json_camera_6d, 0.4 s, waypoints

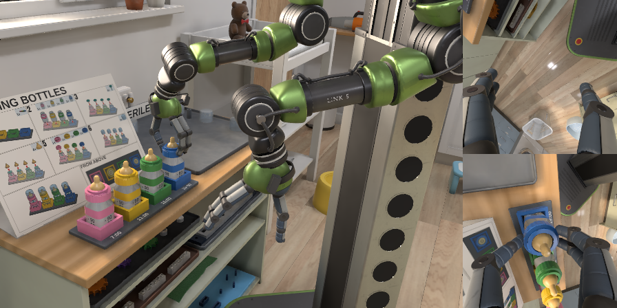R -157 -15 1180, 11 94 31, 82 9 -57, 46, tips 0 -31 145, 12 32 146, -12 33 146. L 27 140 844, -34 87 34, 92 25 29, 126, tips 0 75 145, 12 -74 147, -12 -74 147. Base. Camera 592, 5 -91 -41
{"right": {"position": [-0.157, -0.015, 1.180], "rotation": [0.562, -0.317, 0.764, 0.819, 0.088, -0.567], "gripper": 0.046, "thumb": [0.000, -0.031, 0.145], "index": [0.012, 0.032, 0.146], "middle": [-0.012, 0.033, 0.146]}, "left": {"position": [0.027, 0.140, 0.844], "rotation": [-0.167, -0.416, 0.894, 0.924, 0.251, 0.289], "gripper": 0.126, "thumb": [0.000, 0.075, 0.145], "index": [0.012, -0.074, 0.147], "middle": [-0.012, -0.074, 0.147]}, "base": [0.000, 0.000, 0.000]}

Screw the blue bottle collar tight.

{"right": {"position": [-0.156, -0.015, 1.181], "rotation": [0.999, 0.042, 0.021, 0.011, 0.233, -0.972], "gripper": 0.032, "thumb": [0.000, -0.018, 0.142], "index": [0.012, 0.021, 0.144], "middle": [-0.012, 0.022, 0.145]}, "left": {"position": [0.027, 0.140, 0.844], "rotation": [-0.167, -0.415, 0.894, 0.924, 0.251, 0.289], "gripper": 0.126, "thumb": [0.000, 0.075, 0.145], "index": [0.012, -0.074, 0.147], "middle": [-0.012, -0.074, 0.147]}, "base": [0.000, 0.000, 0.000]}
